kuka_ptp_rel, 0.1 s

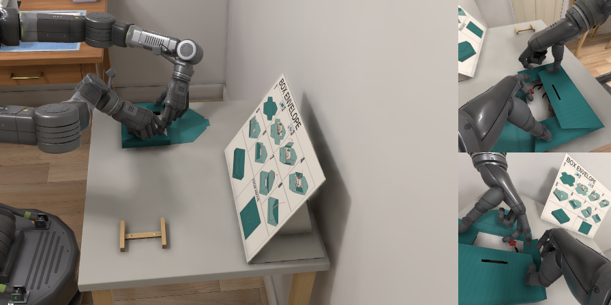R joints 106 16 -108 108 -138 80 -62, 539 15 29, 20 14 -97, 96 -21 17, 21, tips 17 22 106, 17 72 108, 6 43 74, -10 40 66, -22 39 60. L joints 91 19 -80 43 118 -92 -45, 565 112 25, -51 4 -86, -16 98 14, 96, tips 16 13 123, 24 -129 111, 4 -71 125, -10 -40 66, -21 -39 60. Torso joints 173. Base. Camera 704 -1261 1042, 5 76 -64, 100 -3 4

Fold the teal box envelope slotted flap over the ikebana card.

R: PTP_REL {A1 -0.03, A2 0.17, A3 0.45, A4 0.72, A5 1.11, A6 -0.33, A7 -0.42}
R: GRIP(20.5)
L: GRIP(95.9)
